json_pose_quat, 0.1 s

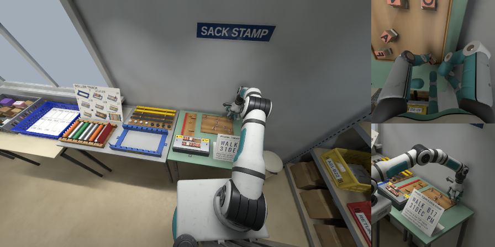R 717 -240 57, -2 5 -100, 46 -88 -5, 29, tips 0 -27 147, 26 -9 109, 12 17 147, -12 17 146, -26 -8 108. Base. Camera 20 183 851, 62 -2 -78, -3 -100 0
{"arm": {"position": [0.717, -0.240, 0.057], "rotation": [0.025, -0.971, -0.239, 0.006], "gripper": 0.029, "thumb": [0.000, -0.027, 0.147], "index": [0.026, -0.009, 0.109], "middle": [0.012, 0.017, 0.147], "ring": [-0.012, 0.017, 0.146], "little": [-0.026, -0.008, 0.108]}, "base": [0.000, 0.000, 0.000]}

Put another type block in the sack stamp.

{"arm": {"position": [0.716, -0.240, 0.054], "ring": [-0.012, 0.016, 0.146]}}
